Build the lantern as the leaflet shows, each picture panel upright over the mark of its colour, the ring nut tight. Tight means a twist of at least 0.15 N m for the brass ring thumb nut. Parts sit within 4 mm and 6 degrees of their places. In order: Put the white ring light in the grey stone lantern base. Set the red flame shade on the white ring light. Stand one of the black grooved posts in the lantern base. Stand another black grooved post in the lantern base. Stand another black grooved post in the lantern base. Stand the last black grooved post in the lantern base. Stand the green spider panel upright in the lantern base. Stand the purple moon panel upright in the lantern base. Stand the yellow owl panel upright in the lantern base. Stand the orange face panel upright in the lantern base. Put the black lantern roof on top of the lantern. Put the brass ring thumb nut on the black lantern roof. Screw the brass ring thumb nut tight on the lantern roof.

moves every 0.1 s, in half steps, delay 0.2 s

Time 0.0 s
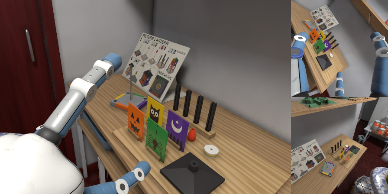C528 R488539301534507594590469470142t500418647i571541647m429541647e427476282

hold
R500498500t500506500i495497500m505497500
Rt500512500i490494500m510494500
R500498500t500511500i490494500m510494500
Rt500509499i491495499m509495499
Rt500506500i491495500m509495500
Rt500505500i490495500m510495500
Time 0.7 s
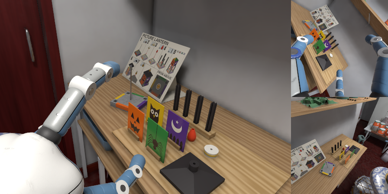C528 R488539301534507594590469470118t500432647i558533647m442533647e427476282

Rt500506500i490494500m510494500
Rt500507500i490494500m510494500
Rt500508500i490494500m510494500
Rt500508500i490494500m510494500 B505501505
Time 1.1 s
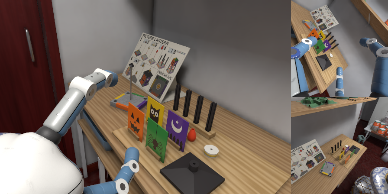C528 R488539301534507594590469470098t500439647i547527647m453527647e427476282

Rt500508500i490494500m510494500 B513502514
R503500502t500508500i491495500m509495500 B523503525
Rt500509500i496497500m504497500 B532504534
Rt500510500i497498500m503498500 B539506541
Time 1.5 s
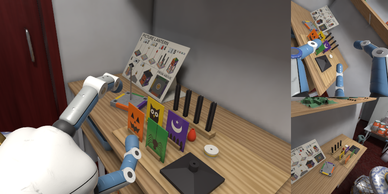C528 R495539308529507595591468475071t500450647i535520647m465520647e433476285

Rt500501499i497498499m503498499 B543507546
Rt500508499i487493497m513493497 B545508549
Rt500504500i499500500m501500500 B544507548
B540506544
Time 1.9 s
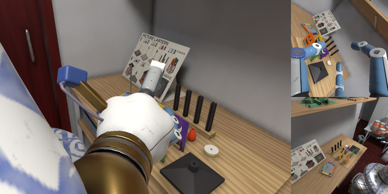C528 R509539326518507598594469486060t500456646i530517646m470517646e452476297

Rt500502500 B534505537
Rt500502500 B527504529
B518503518
hold
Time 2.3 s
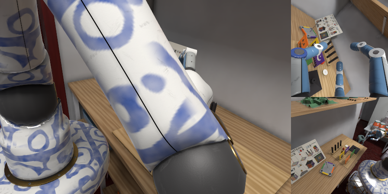C528 R521539344507508599595469496059t500461646i532519647m468519647e467476309

Rm499500500
Ri501500500
hold
hold
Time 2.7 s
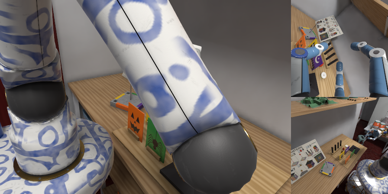C528 R522539346505507600595469497059t500462646i532519647m467519647e468476311

hold
R512516511494502498500
R527534521488504496500
R532546527477508494500
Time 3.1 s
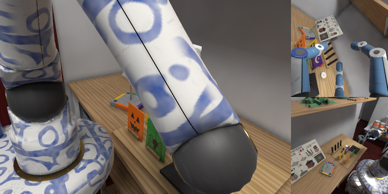C528 R523540347506509599595468497060t500462646i533519647m467519647e469476311

R532550527468512490500
R533552530464516489500
R536556529462516488500
R536558529461514490500
